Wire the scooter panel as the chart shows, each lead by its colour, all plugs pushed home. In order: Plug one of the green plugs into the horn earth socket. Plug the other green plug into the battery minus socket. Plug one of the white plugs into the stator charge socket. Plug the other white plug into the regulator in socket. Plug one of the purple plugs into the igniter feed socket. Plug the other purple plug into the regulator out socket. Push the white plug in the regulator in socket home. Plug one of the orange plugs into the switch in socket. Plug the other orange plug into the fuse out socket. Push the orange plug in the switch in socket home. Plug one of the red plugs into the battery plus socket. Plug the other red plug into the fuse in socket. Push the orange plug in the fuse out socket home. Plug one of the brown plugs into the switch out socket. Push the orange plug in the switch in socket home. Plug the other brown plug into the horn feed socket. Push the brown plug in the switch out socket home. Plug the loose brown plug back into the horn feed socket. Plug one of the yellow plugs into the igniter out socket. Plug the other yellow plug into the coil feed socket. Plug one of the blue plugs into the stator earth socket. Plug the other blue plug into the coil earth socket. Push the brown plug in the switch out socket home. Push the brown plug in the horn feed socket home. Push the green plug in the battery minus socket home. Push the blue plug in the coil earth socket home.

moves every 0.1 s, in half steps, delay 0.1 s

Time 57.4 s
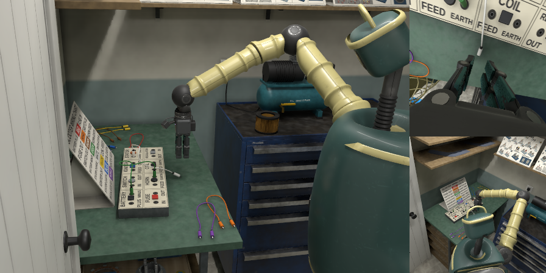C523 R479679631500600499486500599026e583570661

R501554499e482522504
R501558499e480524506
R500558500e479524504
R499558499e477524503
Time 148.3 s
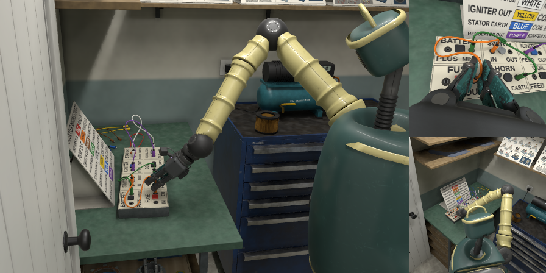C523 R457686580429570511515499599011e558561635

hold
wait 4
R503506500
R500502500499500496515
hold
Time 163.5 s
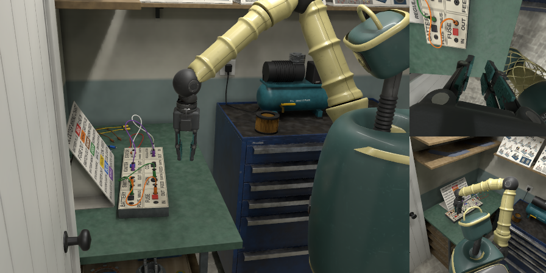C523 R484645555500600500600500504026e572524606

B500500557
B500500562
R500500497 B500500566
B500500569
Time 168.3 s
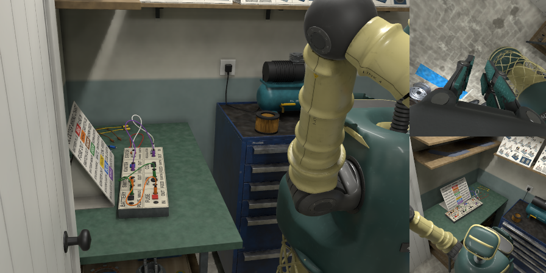C523 R635645375500600500457500590026e553524436

B435499507
B433499504
B435499503
B438499503
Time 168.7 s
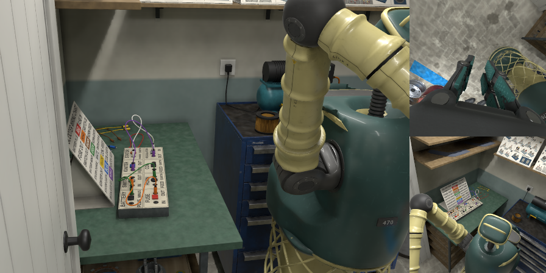C523 R631645403500600500456500590026e548524463

B443499502
B450499502
B459499501
B469499500
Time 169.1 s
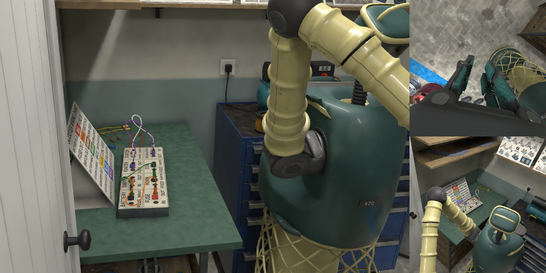C523 R628645425500600500456500590026e545524484

B481499499
hold
B499499494
B500499489
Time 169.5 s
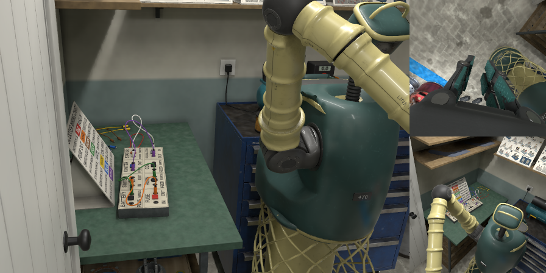C523 R627645429500600500456500590026e544524489

B500499484
B501499479
R500500500 B501499474
B501499469
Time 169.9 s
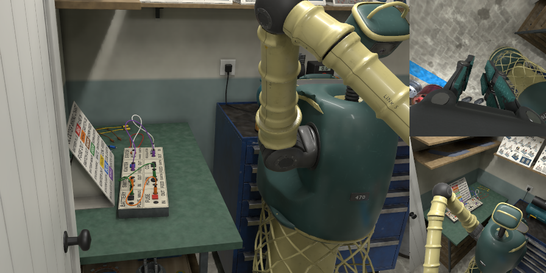C523 R617645429500600500461500592026e538524493

R499500501 B501499463
B500499458
R499498501500502500500 B500499453
B500499448
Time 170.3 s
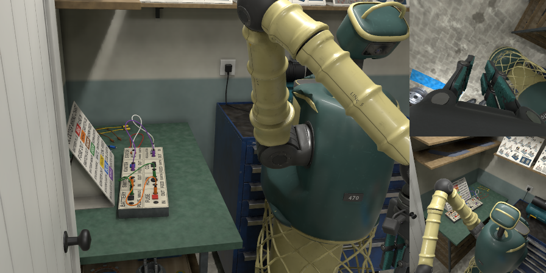C523 R598645429500600500474500596026e528524503

R500500500 B500499444
B500499439
B500499435
B500499432
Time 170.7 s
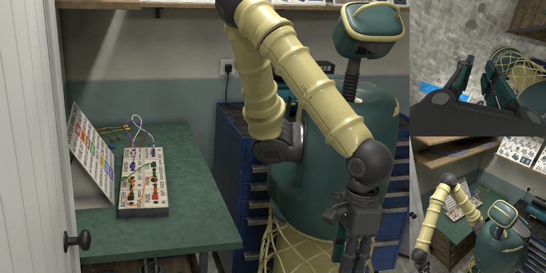C523 R571645434500600500492500600026e515524520

R500500500 B499499428
B499499424
R499498501 B500499422
B500499420
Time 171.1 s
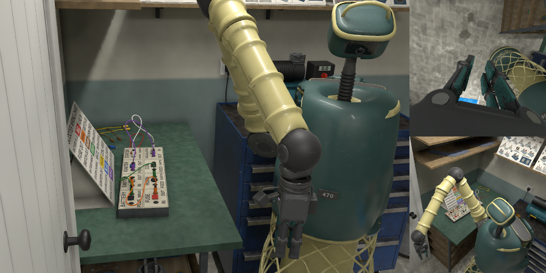C523 R539645448500600500514500599026e504524543

B499499418
B499499416
B500499414
B500499413
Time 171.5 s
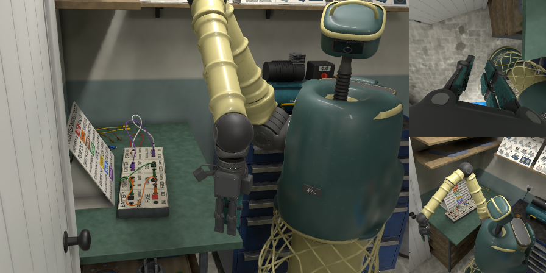C523 R508645470500600500538500592026e498524572

B499499414
B499499414
B499499414
B499498414
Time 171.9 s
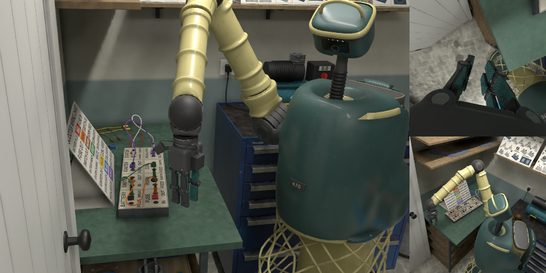C523 R483645501500600500561500579026e499524602

B499498416
B499498417
B499498418
B499498421
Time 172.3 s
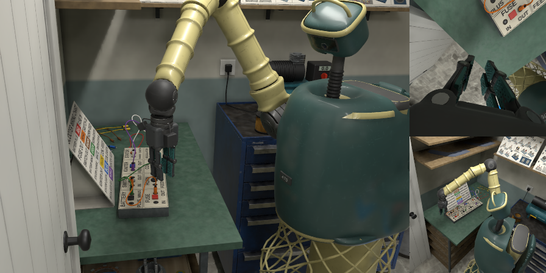C523 R467645536500600500579500562026e508524629

B499498423
R501500499 B499498425
B499498429
B499498432
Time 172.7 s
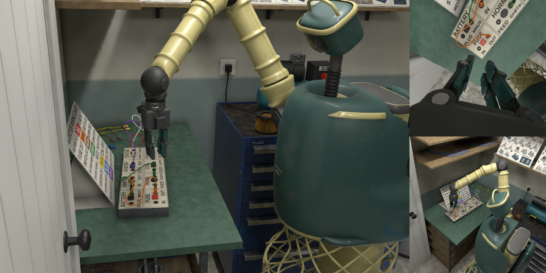C523 R461645570500600500590500543026e521524652

B498498437
B498498441
B499498445
B499498448
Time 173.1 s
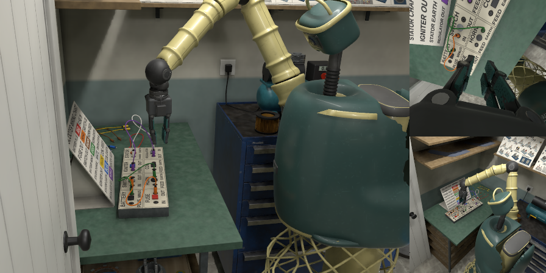C523 R461645597500600500597500526026e536524667

R500500497 B499498454
B500498459
B500498465
R499500499 B499498471
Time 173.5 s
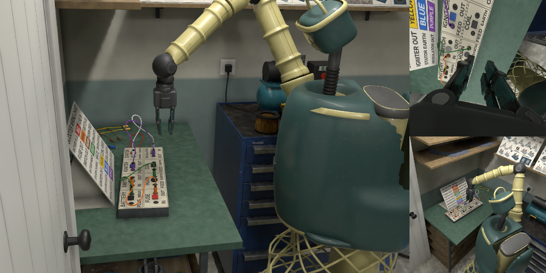C523 R465645616500600500599500513026e547524676

B499498476
B500498481
B500498487
R497500497 B500498493
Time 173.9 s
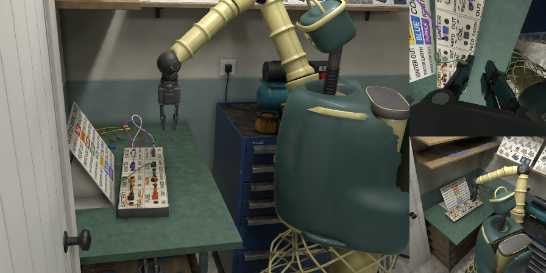C523 R467645624500600500600500508026e553524680

hold
R500500497
hold
hold
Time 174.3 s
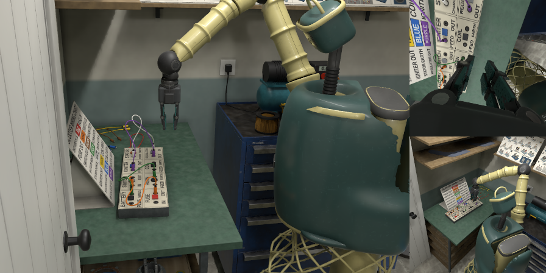C523 R467645625500600500600500507026e553524679

hold
R493500513 B500500500
R483498528
R469498554
R456500575e490522544
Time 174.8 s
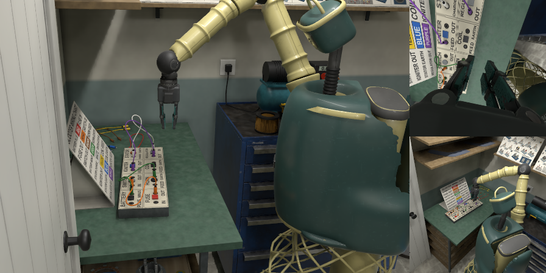C523 R465645629500600500600500507026e553526682

R449500588e489528551
R448498592e489528548
R448496592e489528545
R447498591e487528541
